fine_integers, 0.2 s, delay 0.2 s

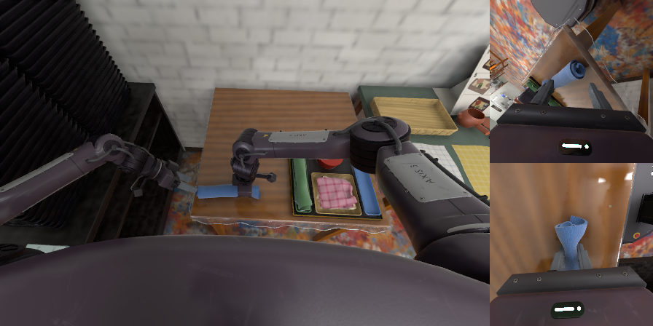R 403 17 722, 1 0 -100, -100 0 -1, 22. L 393 218 782, -1 -64 -77, 70 55 -46, 68. Base. Head 3 60. Camera 122 6 1432, 50 2 -87, 5 -100 0
40327,1729,72241,-22187,22196,-74,2169,39341,21783,78247,10350,25330,-9234,6802,0,0,0,511,10483

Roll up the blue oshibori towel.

40327,1728,72227,-22179,22203,-75,1970,39376,20164,78254,13388,24876,-6648,6802,14,-1,-3,511,10479
